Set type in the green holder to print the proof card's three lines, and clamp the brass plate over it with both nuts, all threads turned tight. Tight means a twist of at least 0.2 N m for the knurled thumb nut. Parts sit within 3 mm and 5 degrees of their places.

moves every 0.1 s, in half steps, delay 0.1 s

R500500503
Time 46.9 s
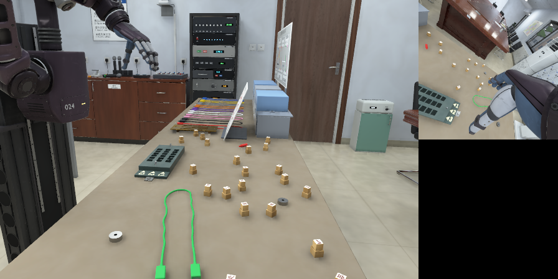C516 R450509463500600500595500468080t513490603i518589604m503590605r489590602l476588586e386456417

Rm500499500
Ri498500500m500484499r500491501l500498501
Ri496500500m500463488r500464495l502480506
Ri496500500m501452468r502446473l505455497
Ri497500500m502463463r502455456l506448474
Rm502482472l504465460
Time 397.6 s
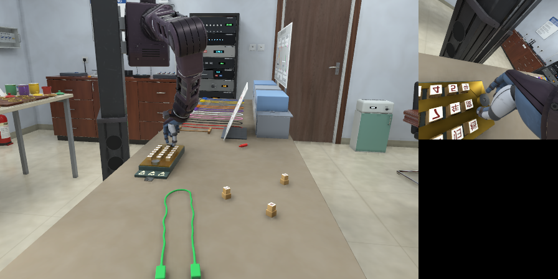C516 R463579515498600502437497578021t512516604i513564606m505537562r492534555l482533550e484489451

R500494503500422500500
R500494503500418500500
R501494501497418500500
R500494503497418500500e556536549
R500494503499422499500
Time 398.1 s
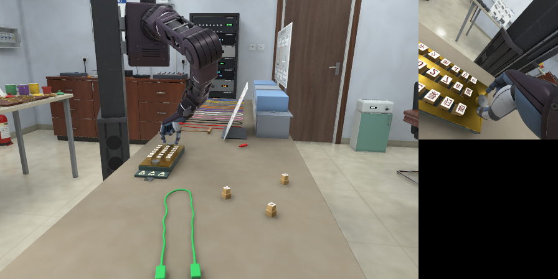C516 R464578515497600501403497523021t512516604i513564606m505537562r492534555l482533550e494496458

R500494503500426500500
R500494503499434501500
R500496503499444501500
R500498503499458499500
R500498503499470499500e526510531
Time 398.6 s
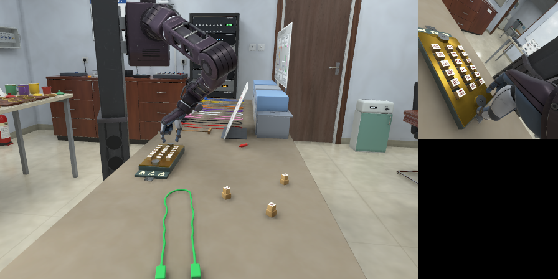C516 R464577515497600499405497469021t512516604i513564606m505537562r492534555l482533550e505504469

R500498503499482499500
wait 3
R499500501
hold
hold
R499502501
R497506500
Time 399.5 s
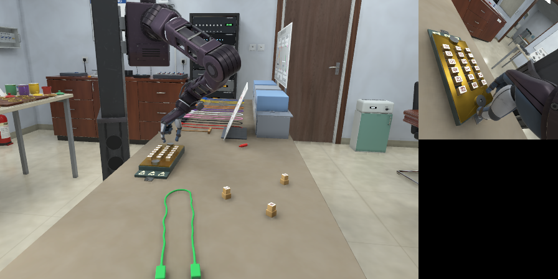C516 R464576515498600499409497459021t512516604i513564606m505537562r492534555l482533550e508506474

R497510500501500501500
R499510501
R499510501
R499512501
R499512501
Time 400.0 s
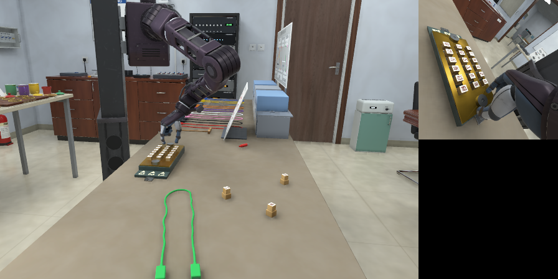C516 R463579515497600499409497459021t512516604i513564606m505537562r492534555l482533550e508507474

R500508503
R500506503
hold
Rt500499500
R500504500
hold
R500504500499500501500
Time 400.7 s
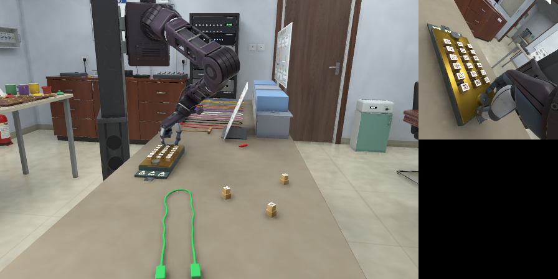C516 R463580515497600499409497459021t512516604i513564606m505537562r492534555l482533550e508507474

hold
Rt501499501
hold
R500502503
R501500501
hold
Rt501498500
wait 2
Rt500505500i500493500
hold
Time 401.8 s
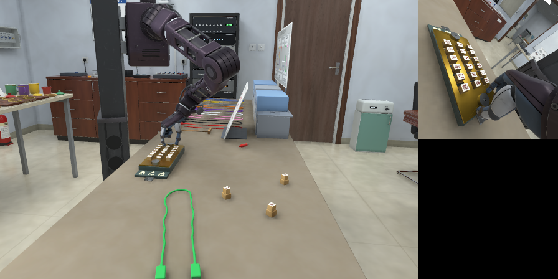C516 R463580515497600499409497459022t513515605i513564606m505537562r492534555l482533550e508507474

R499500501i500493500
Rt500506500i500493500
Rt500506500i501493500
hold
Rt500506498i501491497
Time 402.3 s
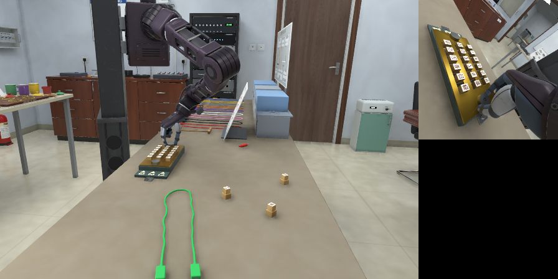C516 R463580515497600499409497459012t513521605i513555606m505537562r492534555l482533550e508507474

Rt501520493i503479491m500500498r500500498l501500498
Rt503531486i506468483m500500497
Rt504535484i507466481r500500497
Rm500500497l500500498
Rm500500497r500500498
Rr500500498l500500498
Rm500500497r500500498l501500498
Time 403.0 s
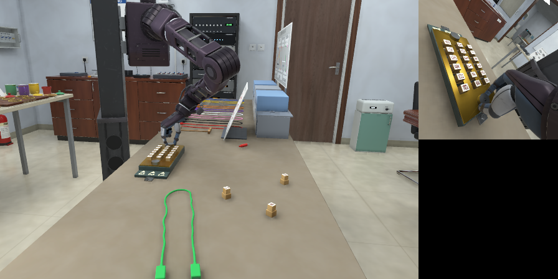C516 R463580515497600499409497459009t512523604i513553605m505537558r492534552l482533547e508507475

hold
Rm500500497r500500498l500501498
R500500503500502500500
R500500503500512500500
R501500501500522500500t505533484m500501498r500501498l500501499
R501500501500530500500
